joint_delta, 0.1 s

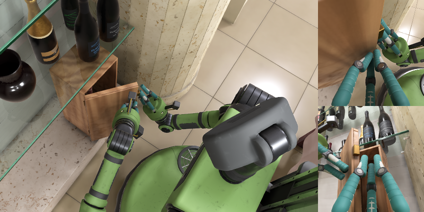R joints -4 22 -33 68 27 91 148, 398 -205 315, 57 12 81, -12 -97 22, 15. L joints 37 20 -67 117 -146 57 39, 393 -141 312, 29 -75 -60, -73 -58 37, 12. Torso joints 275. Camera 178 290 1386, 11 -41 -91, -84 -53 13

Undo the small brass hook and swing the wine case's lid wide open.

R494500496507494504499498 L510480500469506492492498
